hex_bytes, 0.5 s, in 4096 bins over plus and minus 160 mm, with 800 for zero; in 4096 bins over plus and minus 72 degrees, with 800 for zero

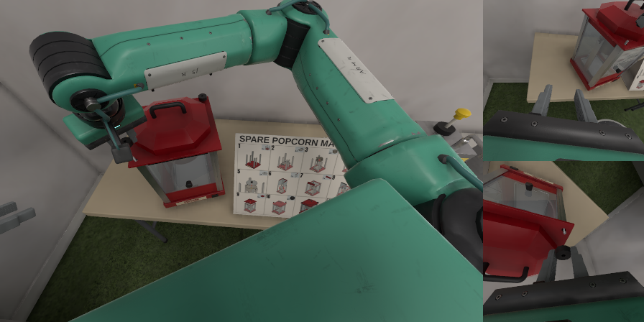R -263 322 289, -27 92 29, -72 0 -69, 25. L -469 387 149, 22 57 79, 96 0 -27, 40. Base. Head -24 54. Camera 675, 0 81 59, 100 0 0

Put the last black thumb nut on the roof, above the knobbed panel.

80684D8257F87F97F6FF7800800800800800800A2C800800800800800
